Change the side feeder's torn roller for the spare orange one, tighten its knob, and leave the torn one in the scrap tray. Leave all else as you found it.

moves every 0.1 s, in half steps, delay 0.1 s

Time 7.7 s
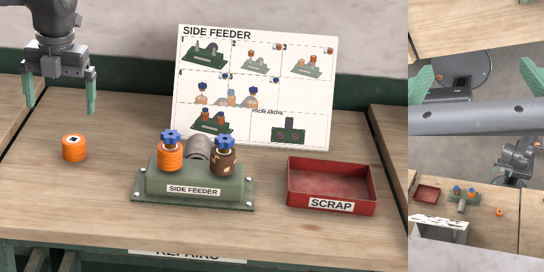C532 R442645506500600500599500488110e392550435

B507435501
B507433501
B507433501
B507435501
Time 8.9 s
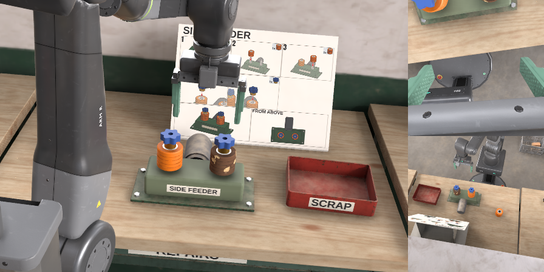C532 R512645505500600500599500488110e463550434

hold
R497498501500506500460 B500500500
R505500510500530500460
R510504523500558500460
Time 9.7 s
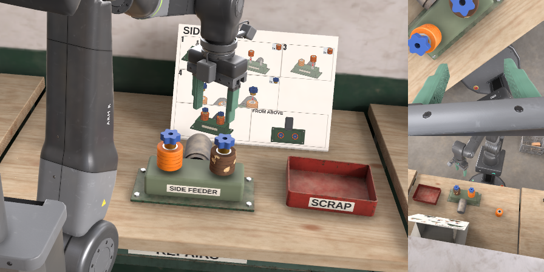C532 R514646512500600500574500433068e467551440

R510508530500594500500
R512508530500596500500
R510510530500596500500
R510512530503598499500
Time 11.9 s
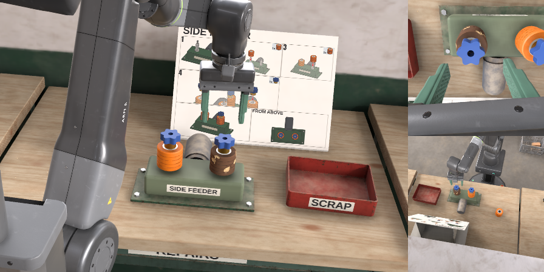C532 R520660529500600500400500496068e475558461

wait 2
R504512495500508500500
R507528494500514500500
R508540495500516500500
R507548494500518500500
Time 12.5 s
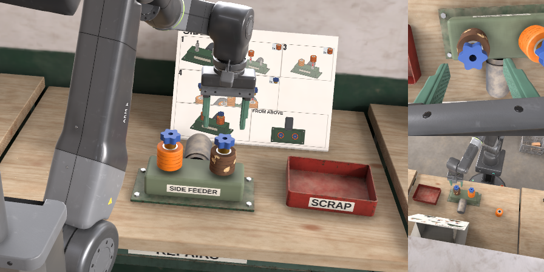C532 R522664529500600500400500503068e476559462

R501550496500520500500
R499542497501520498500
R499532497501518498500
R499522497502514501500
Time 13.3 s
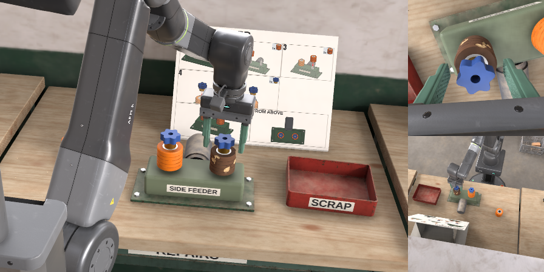C532 R522677529500600500402500522068e479562468

R499498497500500500460
R499498497500500500460
R499498497500500500460
R499498497500500500460
R498498499500500500490
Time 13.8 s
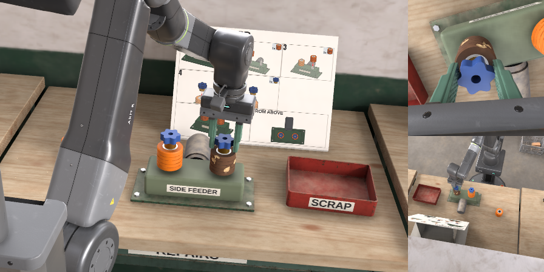C532 R522677528500600500403500522042e479562468

R498498499500500500490
R498498499500500500490
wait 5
R499498497500454500500
R499498497500406500500
R499498497500386500500
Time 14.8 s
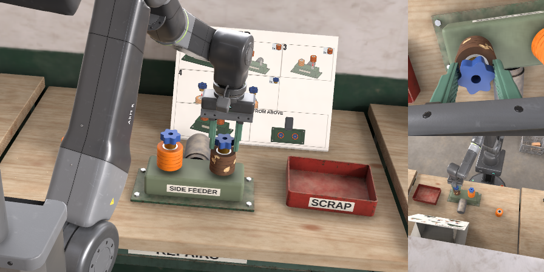C532 R522677528500600500400500500041e479562468

R499498497500386500500
R499498497500388500500
R499498497500388500500
R499498497500388500500
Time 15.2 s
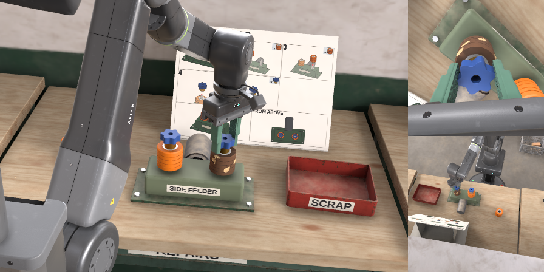C532 R523677528500600500434500425041e479562468

R499498497500388500500
R498498499500386500500
R498498499500386500500
R498498499500388500500
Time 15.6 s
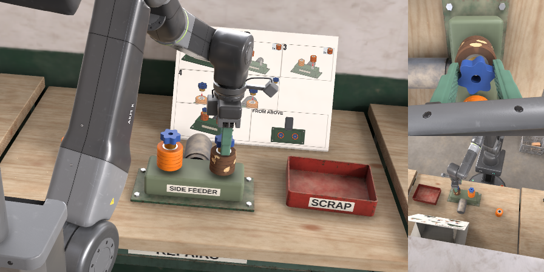C532 R523677529500600500514500401041e479562468

R498498499500388500500
R498498499500388500500
R498498499500388500500
R498498499500388500500
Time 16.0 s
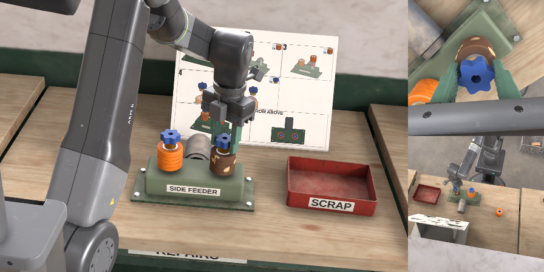C532 R523677529500600500583500444041e479562468

R496498499500388500500
R496498499500388500500
R496498499500388500500
R497498497500388500500
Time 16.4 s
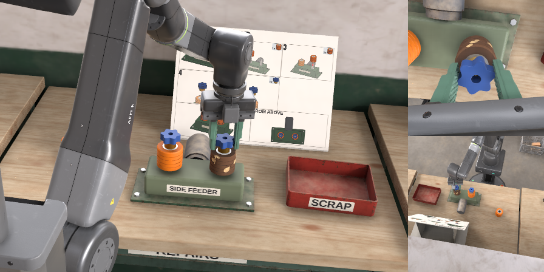C532 R522677529500600500597500525041e479562468

R497498497500386500500
R497498497498386499500
R497498497498388499500
R497498497500388500500
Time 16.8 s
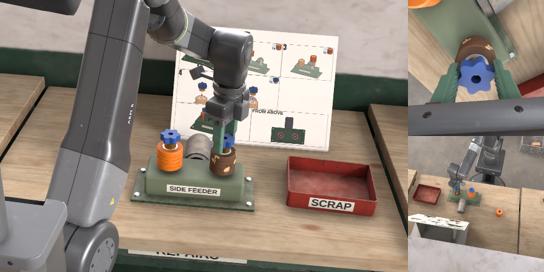C532 R522677529500600500545500589041e479562468

R497498497500388500500
R497498497498388499500
R497498497500388500500
R497498497500388500500
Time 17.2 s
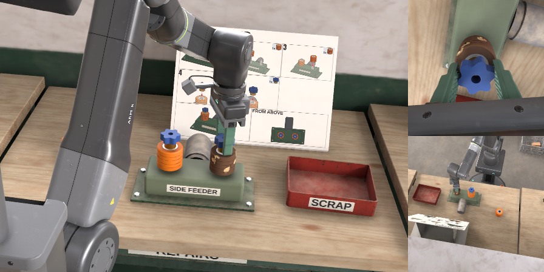C532 R522676529500600500463500593041e479562468

R499498497498396499500
R499498497500434500500
R499498497500476500500
hold
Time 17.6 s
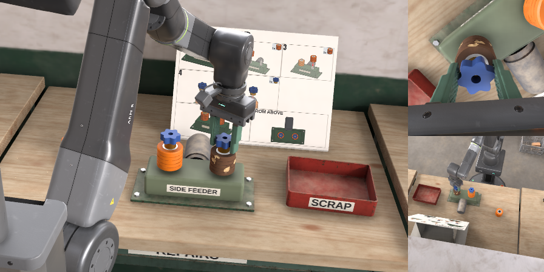C532 R522676528500600500417500555041e479562468

hold
R497498497500500500514
R497498497500500500510
hold
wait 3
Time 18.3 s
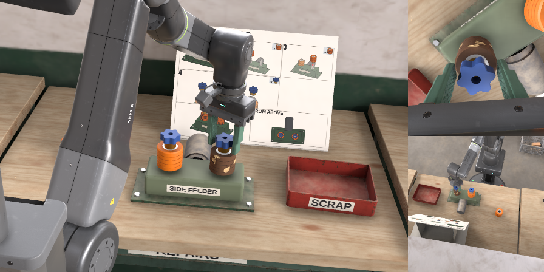C532 R522676528500600500416500555051e479562468

R500498500500508500500
R500498500500550500500
R499498497500594500500
R499498497500614500500
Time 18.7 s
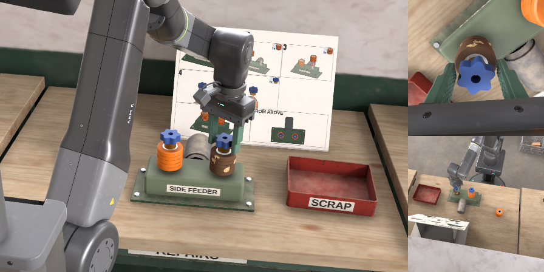C532 R522676528500600500426500567051e479562468

R499498497501620498500
R499500497499620497500
R498500499500618500500
R500498500500618500500
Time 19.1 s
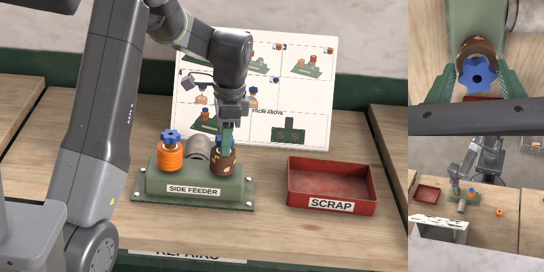C532 R522676528500600500505500600051e479562468

R501498498500620500500
R499498497500620500500
R499498497500618500500
R498498499500618500500
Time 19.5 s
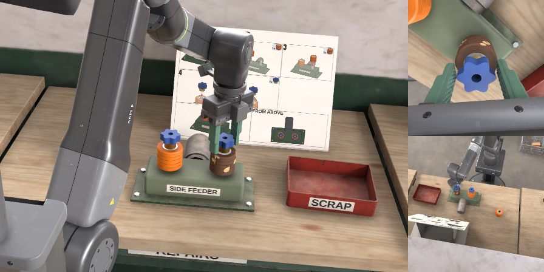C532 R522676528500600500581500558051e479562468

R498500499500620500500
R499500497500620500500
R499498497501618498500
R499498497501618498500
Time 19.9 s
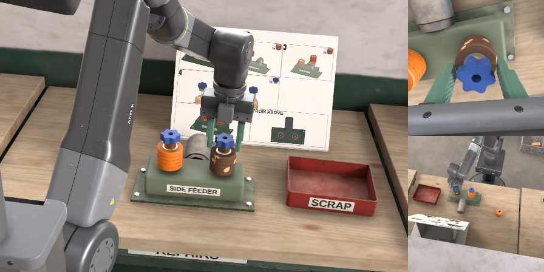C532 R522677528500600500596500473051e479562468

R498498499500618500500
R499498497500620500500
R499498497500620500500
R499498497502618501500
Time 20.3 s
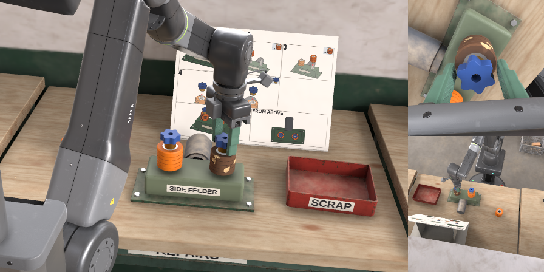C532 R522676528500600500539500408051e479562468

R500498500500618500500
R498498499500620500500
R498500499501610498460
R499498497501568498460
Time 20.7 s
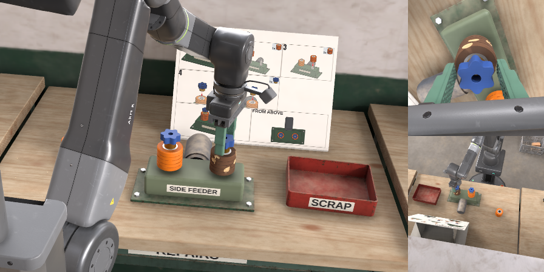C532 R522676529500600500452499412051e479562468

R499498497500524500460
R499498497500504500500
R499498497500500500460
R499498497500500500490
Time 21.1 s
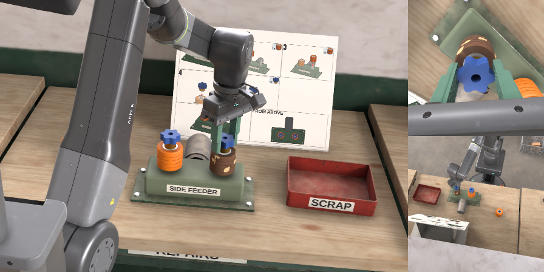C532 R522676529500600500428500431042e479562468

R499500497500492500490
R499498497500450500490
R499498497500406500500
R499498497500386500500
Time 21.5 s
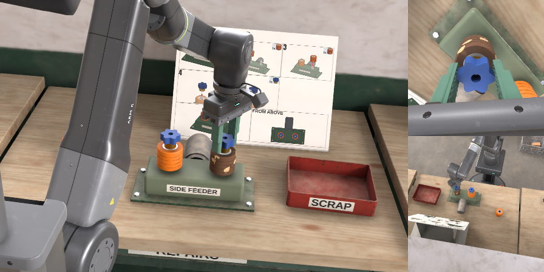C532 R522676529500600500440500420041e479562468

R499498497500382500500
R499498497500380500500
R499498497500380500500
R499498497500382500500
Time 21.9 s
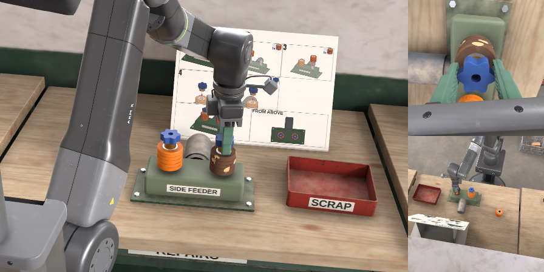C532 R522676529500600500523500403041e479562468

R499498497500382500500
R499498497500380500500
R499498497498380499500
R499498497498380499500
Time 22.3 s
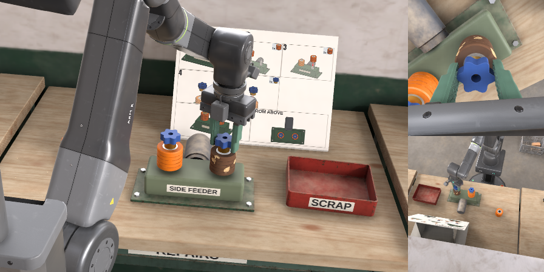C532 R522676529500600501590500457041e479562468

R499498497498382499500
R499498497498382499500
R499498497498380499500
R499498497500380500500
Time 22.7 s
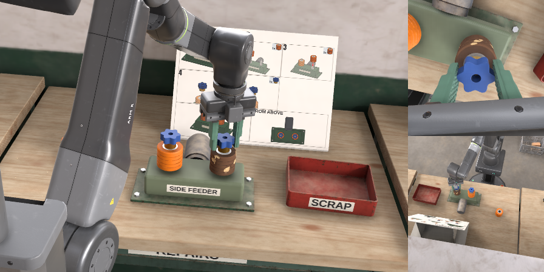C532 R522676529500600500590500543041e479562468

R499498497500380500500
R499498497498382499500
R499498497500382500500
R499498497500380500500
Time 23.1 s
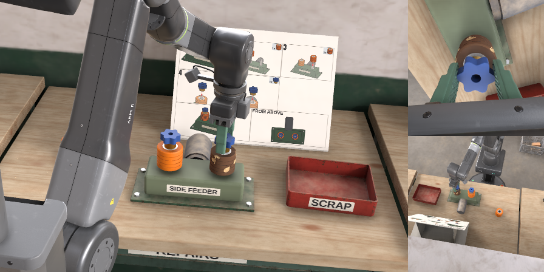C532 R522676529500600500522500598041e479562468

R499498497500380500500
R499500497500382500500
R499500497500390500500
R499500497500430500500
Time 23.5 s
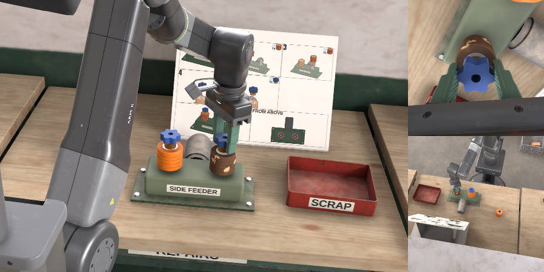C532 R522676529500600500438500578041e479562468

R499500497500474500500
hold
hold
R499500497500500500515
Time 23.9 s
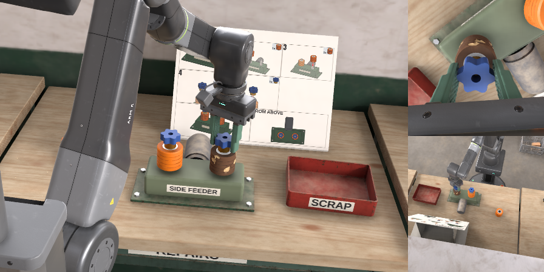C532 R522676529500600500417500555041e479562468

R499500497500500500510
hold
hold
hold
hold
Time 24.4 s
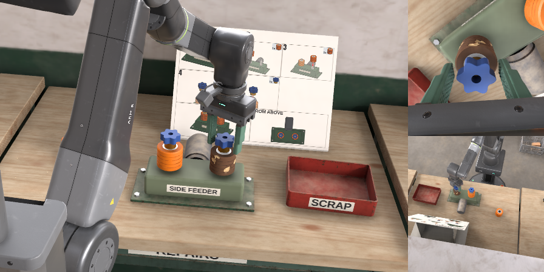C532 R522676528500600500416500555056e479562468

R498498499500510500500
R498498499500550500500
R499498497501594498500
R499498497501614498500
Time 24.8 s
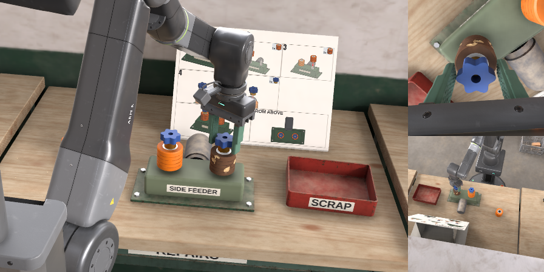C532 R522676529500600500426500568051e479562468

R499498497500618500500
R500498500500620500500
R500498500500620500500
R499498497500618500500
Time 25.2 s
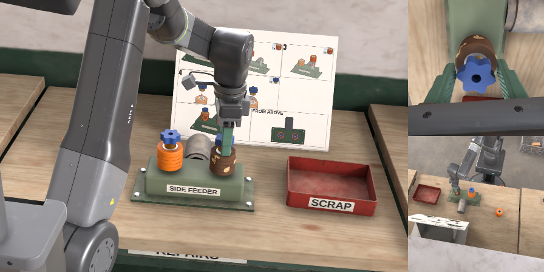C532 R523676529500600500505500600051e479562468

R499498497500618500500
R499498497500620500500
R499498497500620500500
R499498497500618500500
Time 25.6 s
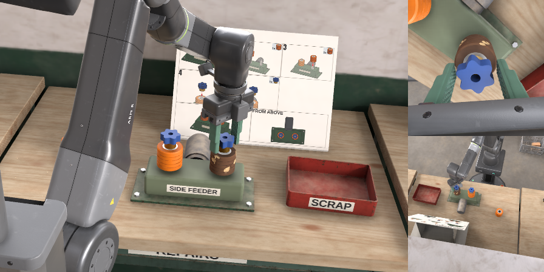C532 R523676529500600500581500558051e479562468

R498500499500618500500
R498500499500620500500
R499498497500620500500
R499498497500618500500
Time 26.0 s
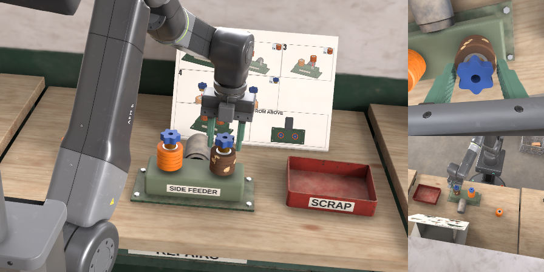C532 R523676529500600500596500473051e479562468

R499498497500618500500
R498498499500618500500
R498498499500618500500
R499498497500620500500
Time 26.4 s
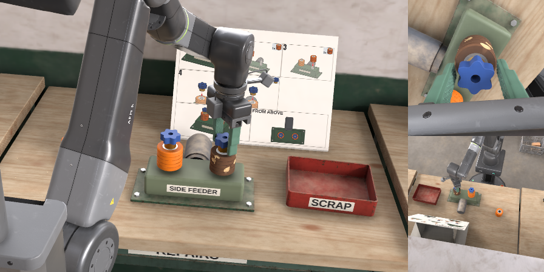C532 R523676529500600500539500408051e479562468

R499498497500620500500
R499498497501618498500
R498500499501610498460
R496500499500570500460
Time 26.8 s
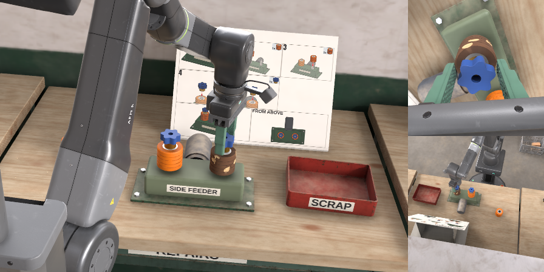C532 R523676529500600500452500412051e479562468

R499498497500526500460
hold
R499498497500498500460
R499498497500498500490
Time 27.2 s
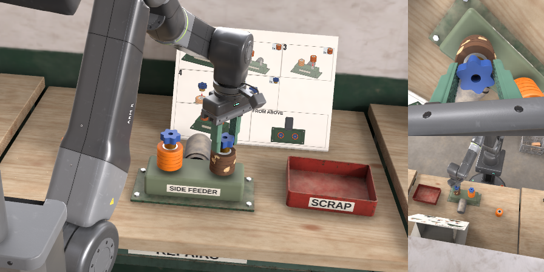C532 R522676529500600500427500431042e479562468

R499498497500492500490
R499498497500450500490
R499498497500406500500
R499498497500386500500
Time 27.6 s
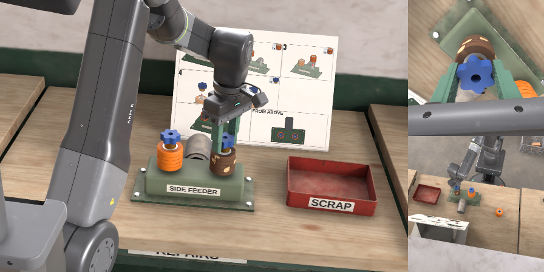C532 R522676529500600500440500420042e479562468

R499498497500382500500
R499498497500380500500
R499498497500380500500
R499498497500382500500
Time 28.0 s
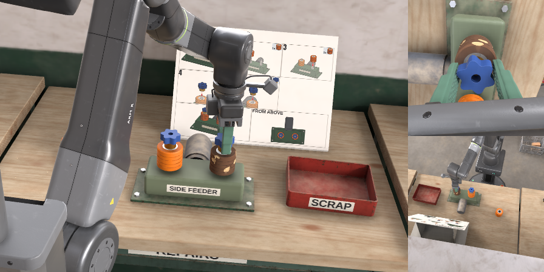C532 R522676529500600500523500403042e479562468

R499498497500382500500
R499498497500380500500
R499498497498380499500
R499498497498380499500
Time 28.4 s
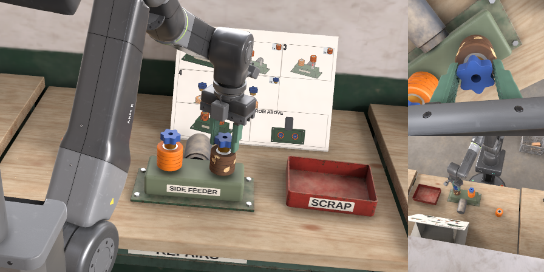C532 R522676529500600501590500457042e479562468

R499498497500382500500
R499498497498382499500
R499498497498380499500
R499498497500380500500
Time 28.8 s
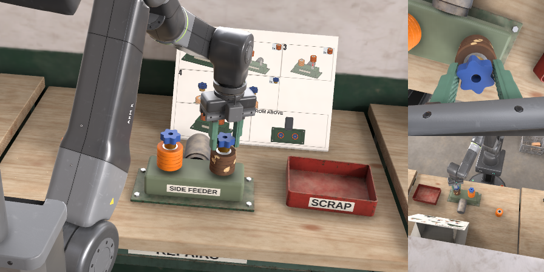C532 R522676529500600500590500543042e479562468

R499498497500382500500
R499498497500382500500
R499498497500380500500
R499498497500380500500
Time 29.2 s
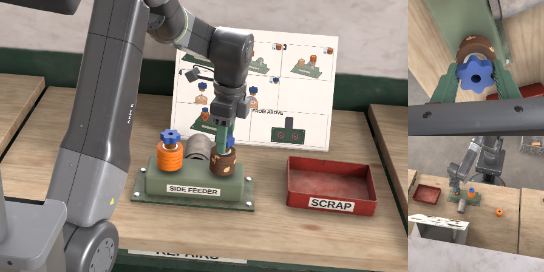C532 R522676529500600500523500597042e479562468

R499498497500380500500
R499498497500382500500
R499498497500390500500
R499498497500430500500
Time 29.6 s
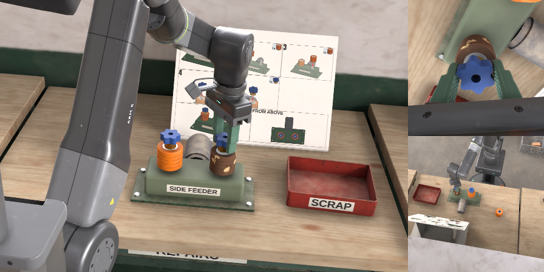C532 R522676529500600500438500578042e479562468

R499498497500474500500
hold
hold
R499498497500500500514
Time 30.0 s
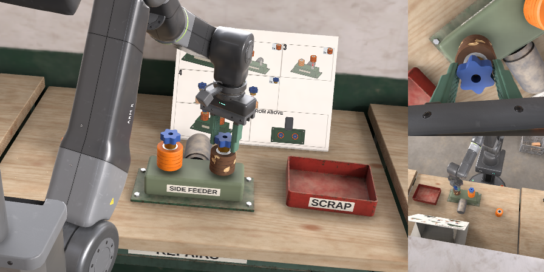C532 R522676529500600500417500555042e479562468

R499498497500500500509
hold
hold
R498500499500508500500
R498500499500550500500
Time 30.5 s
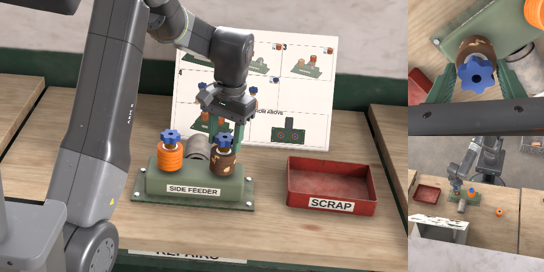C532 R522676528500600500417500556051e479562468

R499498497500594500500
R499498497500616500500
R499498497500620500500
R498498499501618498500
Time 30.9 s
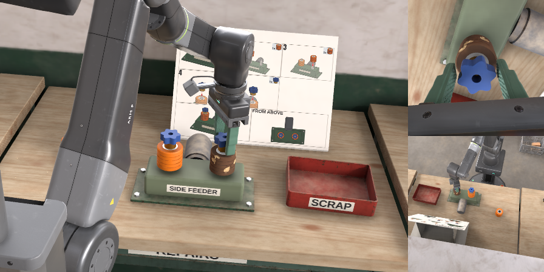C532 R522676528499600500472500596051e479562468

R498498499499618497500
R499498497500620500500
R501500498500620500500
R499498497500618500500
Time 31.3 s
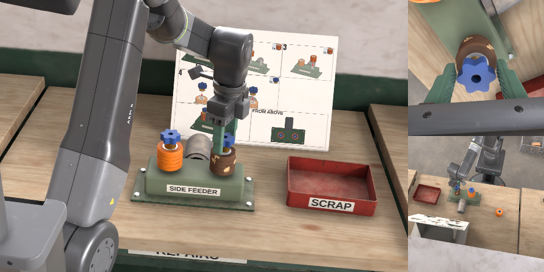C532 R522676528500600500558500582051e479562468

R498498499500618500500
R499498497500618500500
R499500497500618500500
R499498497500620500500
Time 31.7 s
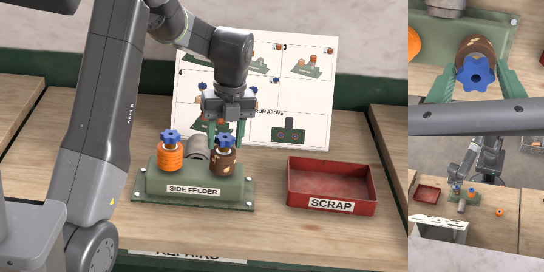C532 R523676529500600500600500507051e479562468

R498498499500620500500
R498498499501618498500
R499498497501618498500
R499498497500620500500
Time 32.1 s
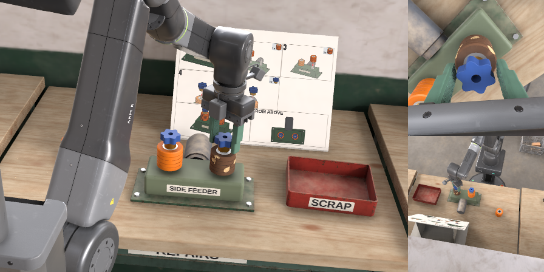C532 R522676529500600500567500426051e479562468

R499500497500620500500
R499500497500618500500
R499498497503618499500
R498498499503618499500
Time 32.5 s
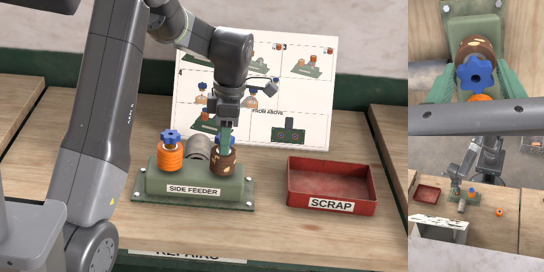C532 R522676528500600500484500401051e479562468

R498498499500610500460
R498498499500570500460
R499498497500526500460
hold
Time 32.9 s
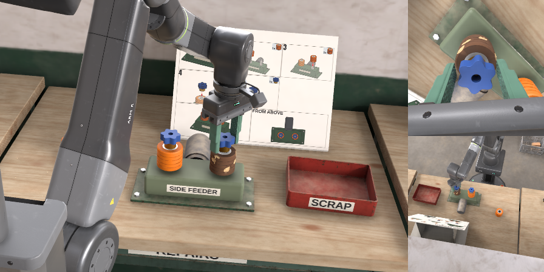C532 R522676529500600500428500431051e479562468

hold
hold
R499498497500500500460
R499498497500500500490
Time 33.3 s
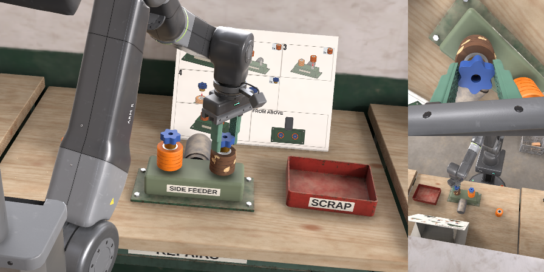C532 R522676529500600500428500431041e479562468

R499498497500492500490
R499498497500450500490
R499498497500404500500
R499498497500384500500
